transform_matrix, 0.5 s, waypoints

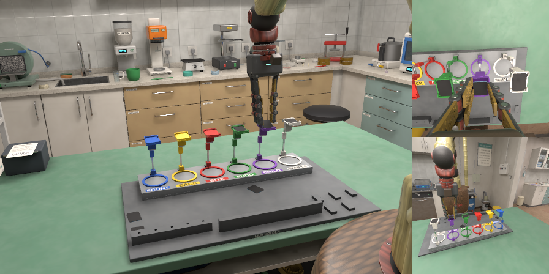R 691 -206 188, -9 1 -100, -21 -98 1, 30. Base. Camera -114 394 483, 84 -42 -34, -46 -89 -3
matrix: 0.974 -0.205 -0.092 0.691 -0.205 -0.979 0.013 -0.206 -0.092 0.006 -0.996 0.188; gripper: 0.030
base: 0.000 0.000 0.000

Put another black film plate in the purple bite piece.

matrix: 0.975 -0.205 -0.090 0.691 -0.205 -0.979 0.006 -0.206 -0.090 0.013 -0.996 0.188; gripper: 0.045
